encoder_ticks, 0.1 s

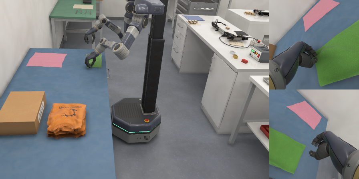R joints 24 14 -40 116 -2 -91 18, 454 -141 923, 0 0 -100, 100 -1 0, 25, tips 15 27 124, 21 67 125, 4 67 125, -13 67 122, -28 69 109. L joints 48 56 -115 104 13 -67 79, 449 113 815, 1 0 -100, -100 1 -1, 1, tips 16 -43 122, 21 -58 124, 5 -59 124, -12 -56 122, -28 -58 109. Torso joints 610. Base. Camera 432 1989 1727, -17 -84 -52, -99 15 7
2316,2205,1595,3372,2020,1007,2252,25,15,27,124,21,67,125,4,67,125,-13,67,122,-28,69,109,2596,2684,742,3233,2191,1284,2947,1,16,-43,122,21,-58,124,5,-59,124,-12,-56,122,-28,-58,109,610,0,0,2048

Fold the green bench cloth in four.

2316,2206,1595,3371,2020,1007,2252,25,15,27,124,21,67,125,4,66,125,-13,67,122,-28,70,109,2596,2682,740,3229,2191,1287,2947,0,20,-72,105,20,-40,117,4,-50,121,-12,-55,122,-28,-57,109,610,0,0,2048
